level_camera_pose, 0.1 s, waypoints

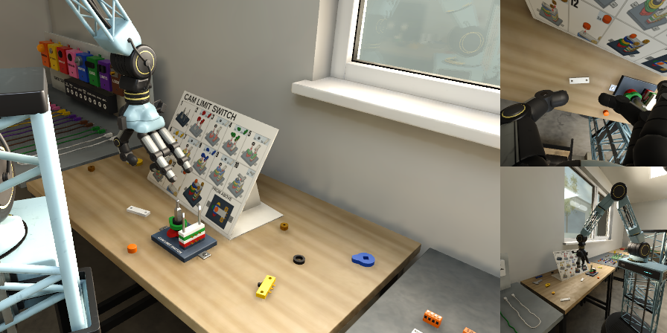R -266 500 1039, 1 100 -1, 86 -2 -51, 49, tips 0 -37 159, 30 124 157, 0 35 161, -30 123 158. Camera 636, 1 43 90, 100 -3 0
R434625510501600499586498449049t500500500i500500500m500500500r500500500

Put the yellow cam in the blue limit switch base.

R420627529501600500590499457049t500500499i500499501r500502498
